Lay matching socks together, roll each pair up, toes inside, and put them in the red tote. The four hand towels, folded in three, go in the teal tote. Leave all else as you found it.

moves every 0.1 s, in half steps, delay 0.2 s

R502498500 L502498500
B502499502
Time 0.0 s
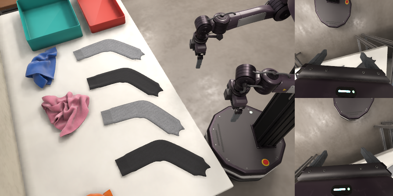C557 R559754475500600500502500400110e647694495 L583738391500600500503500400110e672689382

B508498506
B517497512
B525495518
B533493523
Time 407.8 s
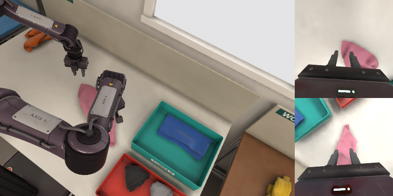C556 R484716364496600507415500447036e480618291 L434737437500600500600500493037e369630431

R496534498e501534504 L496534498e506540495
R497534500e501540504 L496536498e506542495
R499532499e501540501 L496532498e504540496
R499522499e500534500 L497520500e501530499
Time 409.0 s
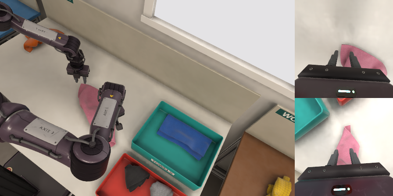C556 R485731364496600507415500447036e480633291 L434751437500600500600500493037e369645431

L500534497
L499530499
L496522498e509530480
R497498500 L494512500e503524486
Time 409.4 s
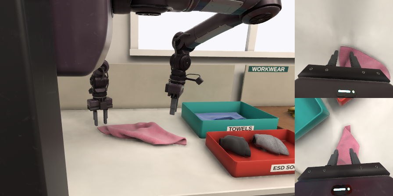C515 R531567443492600503468500405036e573469384 L446594469500600500582500558037e402486421

L498506496
hold
hold
hold
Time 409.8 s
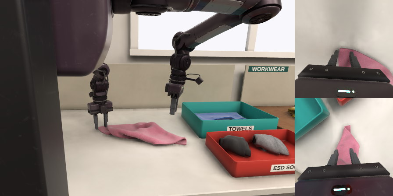C515 R531567443492600503468500405036e573469384 L446597469500600500582500558037e404490420

hold
L498500496
hold
L498502496
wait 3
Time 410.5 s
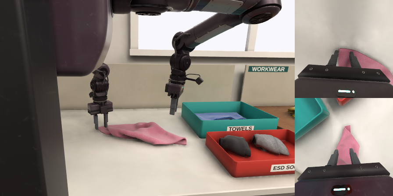C515 R531567443492600503468500405036e573469384 L446598469500600500582500558036e404490420

hold
L496502496
hold
hold
L498502496500498500497
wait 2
L496502496500500502496
L496502496500500502508
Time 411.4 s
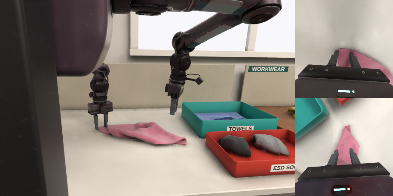C515 R531567443492600503468500405036e573469384 L446598469500600500581500558036e404490420

L496502494500500500497
hold
hold
L496502494500500502496
